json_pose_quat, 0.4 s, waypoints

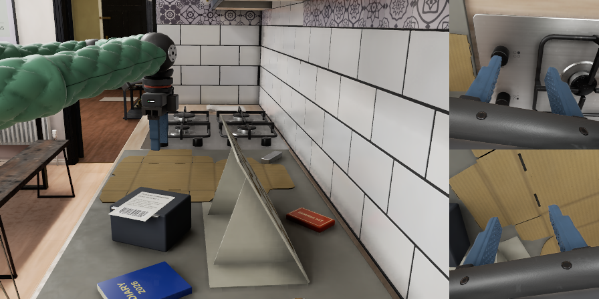R 723 -189 143, 0 0 -100, 18 98 0, 59. L 659 303 133, 0 0 -100, 18 98 0, 55. Base. Camera 826 -1185 414, 5 96 -28, 100 -5 1
{"right": {"position": [0.723, -0.189, 0.143], "rotation": [0.000, -0.092, -0.996, 0.002], "gripper": 0.059}, "left": {"position": [0.659, 0.303, 0.133], "rotation": [0.002, -0.090, -0.996, 0.000], "gripper": 0.055}, "base": [0.000, 0.000, 0.000]}

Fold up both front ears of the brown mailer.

{"right": {"position": [0.666, -0.229, 0.110], "rotation": [-0.001, -0.207, -0.978, 0.002], "gripper": 0.000}, "left": {"position": [0.637, 0.220, 0.107], "rotation": [0.001, -0.200, -0.980, -0.001], "gripper": 0.000}}
